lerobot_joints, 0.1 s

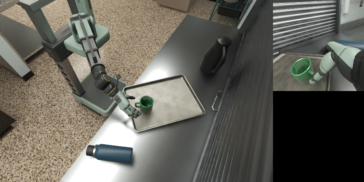R joints 37 91 106 106 42 -44 3, 736 -341 102, 54 45 -71, 71 -69 10, 96, tips 15 -12 123, 21 106 124, 4 107 125, -12 107 122. Torso joints 624. Camera 973 -710 886, -30 48 -82, 86 52 -1
{"j1.pos": 36.5, "j2.pos": 90.6, "j3.pos": 106.0, "j4.pos": 106.0, "j5.pos": 42.2, "j6.pos": -44.0, "j7.pos": 2.7, "grip.pos": 100, "thumb_x.pos": 15.2, "thumb_y.pos": -11.9, "thumb_z.pos": 123.0, "index_x.pos": 20.7, "index_y.pos": 105.9, "index_z.pos": 124.0, "middle_x.pos": 3.7, "middle_y.pos": 106.5, "middle_z.pos": 125.0, "ring_x.pos": -12.4, "ring_y.pos": 107.1, "ring_z.pos": 121.8, "t1.pos": 624.1}

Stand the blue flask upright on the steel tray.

{"j1.pos": 39.5, "j2.pos": 93.4, "j3.pos": 123.9, "j4.pos": 123.9, "j5.pos": 31.2, "j6.pos": -47.4, "j7.pos": 9.8, "grip.pos": 100, "thumb_x.pos": 14.8, "thumb_y.pos": -12.6, "thumb_z.pos": 122.8, "index_x.pos": 20.6, "index_y.pos": 106.1, "index_z.pos": 123.9, "middle_x.pos": 3.8, "middle_y.pos": 107.1, "middle_z.pos": 124.7, "ring_x.pos": -12.4, "ring_y.pos": 107.1, "ring_z.pos": 121.8, "t1.pos": 624.1}
